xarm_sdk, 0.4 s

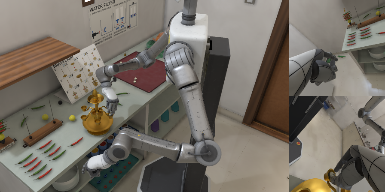R 438 82 156, 14 27 -95, -78 63 7, 3, tips 16 36 134, 17 65 135, 7 45 77, -11 44 71. L 344 563 204, 0 0 -100, -99 -17 0, 0, tips 27 -85 102, 31 -119 131, 6 -43 70, -11 -41 64. Base. Camera 26 1246 1189, 14 -79 -60, -98 -20 2
right.set_servo_cartesian([437.7, 82.4, 155.8, 175.9, 17.3, -130.1])
right.set_gripper_position(26)
right.move_thumb(16.1, 35.9, 134.0)
right.move_index(16.8, 65.1, 135.2)
right.move_middle(7.1, 45.3, 77.2)
right.move_ring(-10.6, 43.5, 70.7)
left.set_servo_cartesian([344.0, 562.7, 203.5, -179.9, 0.0, -80.2])
left.set_gripper_position(0)
left.move_thumb(27.2, -85.2, 101.9)
left.move_index(31.4, -118.5, 131.4)
left.move_middle(5.6, -43.3, 70.1)
left.move_ring(-10.6, -40.7, 63.8)
base.move(0.0, 0.0, 0.0)

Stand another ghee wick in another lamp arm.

right.set_servo_cartesian([436.3, 81.9, 161.0, 175.9, 17.3, -130.1])
right.set_gripper_position(53)
right.move_thumb(16.2, 33.4, 134.4)
right.move_index(16.7, 68.4, 135.3)
right.move_middle(7.1, 47.0, 80.3)
right.move_ring(-10.6, 43.8, 70.4)
left.set_servo_cartesian([343.9, 562.7, 203.6, -179.9, 0.0, -80.2])
left.move_thumb(26.9, -84.7, 102.7)
left.move_index(31.2, -117.9, 131.4)
left.move_middle(6.3, -43.0, 68.8)
left.move_ring(-10.6, -40.6, 64.5)
